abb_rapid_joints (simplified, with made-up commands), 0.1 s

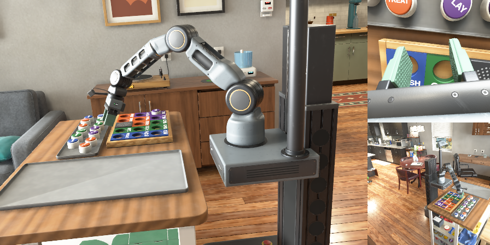R joints 32 41 82 27 42 115, 590 -260 888, 40 11 -91, 26 -97 0, 55. Torso joints 440. Base. Camera 367 1187 1291, -7 -95 -29, -99 9 -7
MoveAbsJ [31.7,41.3,82.5,27.0,42.0,115.5], v10, fine, tool0;
g_MoveTo 54.5;
Set_torso [439.9];
Set_base [0.0,0.0,0.0];

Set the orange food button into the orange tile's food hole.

MoveAbsJ [24.8,43.0,79.5,24.5,40.6,123.9], v400, fine, tool0;
